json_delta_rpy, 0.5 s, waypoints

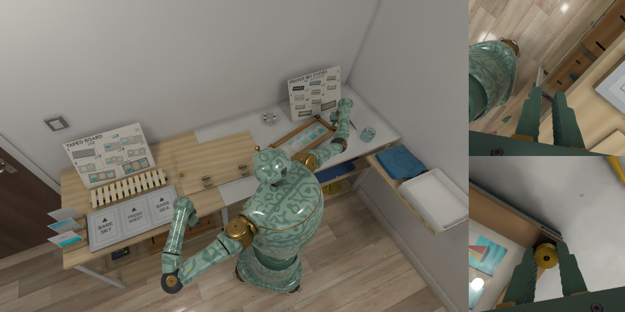R 154 -794 61, 0 0 -100, -82 -57 0, 23. L 342 328 146, 0 0 -100, 100 2 0, 14. Base. Camera -144 514 1382, 40 -42 -82, -74 -68 -1

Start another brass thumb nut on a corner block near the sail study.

{"right": {"position": {"x": 0.1, "y": 0.2, "z": -1.1}, "rotation": {"roll": -0.3, "pitch": 0.0, "yaw": -55.6}, "grip": 0.00}, "left": {"position": {"x": 0.4, "y": -0.1, "z": -0.2}, "rotation": {"roll": 0.4, "pitch": -0.3, "yaw": 0.0}}, "base": {"forward": -0.2, "left": -0.4, "turn_left": 0.0}}
